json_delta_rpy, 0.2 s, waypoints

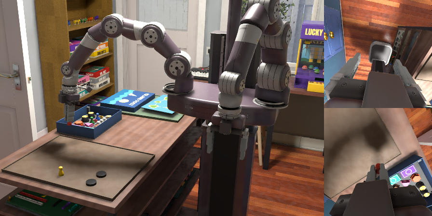R 200 -648 127, 10 -4 -99, -42 -91 0, 13. L 400 104 213, 0 0 -100, 0 -100 0, 94. Base. Camera 1451 322 738, -87 -36 -34, -39 92 2

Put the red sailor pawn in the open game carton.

{"right": {"position": {"x": -58.2, "y": -9.1, "z": -0.2}, "rotation": {"roll": 0.1, "pitch": 0.5, "yaw": 4.2}, "grip": 0.00}, "left": {"position": {"x": -0.1, "y": 0.0, "z": 0.1}, "rotation": {"roll": 0.0, "pitch": -0.1, "yaw": 0.0}}}
